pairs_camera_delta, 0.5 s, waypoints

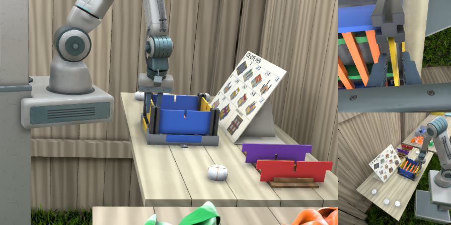R -55 -12 1625, -11 88 46, -98 -4 -17, 22. Base. Camera 544, 8 -96 -28

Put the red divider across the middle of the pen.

position x=+8 y=-57 z=-19 | base forward=+0 left=+0 turn_left=+0.0
